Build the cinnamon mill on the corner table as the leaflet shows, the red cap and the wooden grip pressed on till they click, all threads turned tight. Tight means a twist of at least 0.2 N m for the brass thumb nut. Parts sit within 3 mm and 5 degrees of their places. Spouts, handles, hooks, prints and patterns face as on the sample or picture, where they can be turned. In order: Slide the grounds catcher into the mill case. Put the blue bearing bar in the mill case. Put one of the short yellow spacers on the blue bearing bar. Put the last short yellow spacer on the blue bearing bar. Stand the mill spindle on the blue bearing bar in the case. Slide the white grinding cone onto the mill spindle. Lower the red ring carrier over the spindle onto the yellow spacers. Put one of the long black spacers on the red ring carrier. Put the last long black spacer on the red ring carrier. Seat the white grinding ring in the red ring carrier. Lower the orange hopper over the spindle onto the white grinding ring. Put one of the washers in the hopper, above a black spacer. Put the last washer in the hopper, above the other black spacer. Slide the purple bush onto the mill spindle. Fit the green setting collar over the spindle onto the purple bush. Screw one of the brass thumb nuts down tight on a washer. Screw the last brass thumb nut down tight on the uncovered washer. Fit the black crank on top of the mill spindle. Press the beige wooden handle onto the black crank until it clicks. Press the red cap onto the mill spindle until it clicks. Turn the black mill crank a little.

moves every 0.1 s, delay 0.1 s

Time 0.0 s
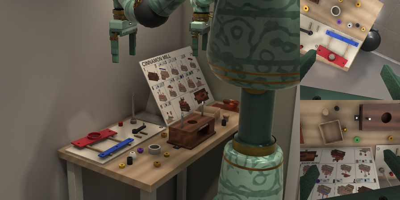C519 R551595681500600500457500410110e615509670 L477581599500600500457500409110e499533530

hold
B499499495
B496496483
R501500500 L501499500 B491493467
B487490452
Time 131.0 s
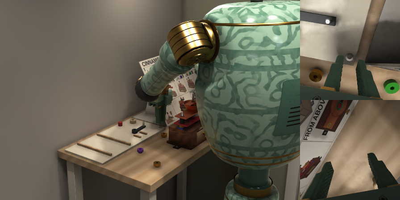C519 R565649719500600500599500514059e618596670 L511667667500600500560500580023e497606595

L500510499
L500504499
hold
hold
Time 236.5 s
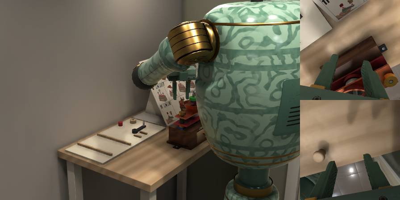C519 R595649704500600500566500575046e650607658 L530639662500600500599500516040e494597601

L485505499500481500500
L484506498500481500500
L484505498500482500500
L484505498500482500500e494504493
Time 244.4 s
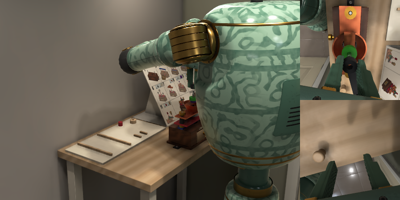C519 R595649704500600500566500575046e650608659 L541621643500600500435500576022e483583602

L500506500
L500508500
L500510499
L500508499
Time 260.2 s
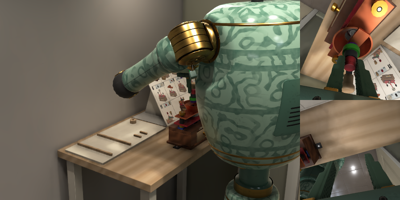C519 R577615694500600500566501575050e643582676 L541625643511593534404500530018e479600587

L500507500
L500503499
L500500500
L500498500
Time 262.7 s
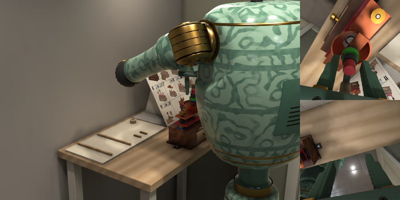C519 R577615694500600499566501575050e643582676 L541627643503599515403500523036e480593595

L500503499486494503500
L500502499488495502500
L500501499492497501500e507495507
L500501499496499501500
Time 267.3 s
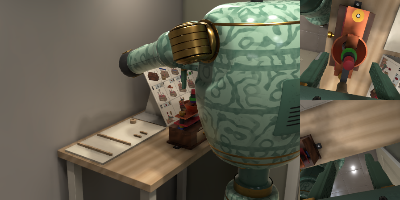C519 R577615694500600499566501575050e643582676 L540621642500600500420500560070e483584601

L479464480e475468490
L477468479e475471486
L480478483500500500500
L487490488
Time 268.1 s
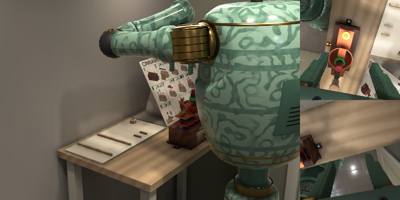C519 R577615694500600499566501575050e643582676 L527602631500600500420500560070e468567594

L500500499
hold
hold
hold
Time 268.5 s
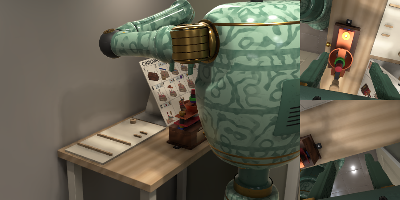C519 R577615694500600499566501575050e643582676 L527602631500600500420500560070e468567594

hold
hold
hold
hold
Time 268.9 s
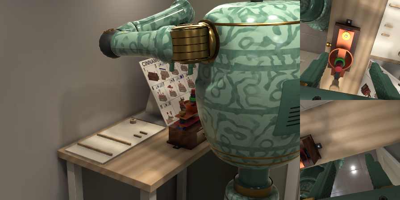C519 R577615694500600499566501575050e643582676 L527602631500600500420500560070e468567594

done
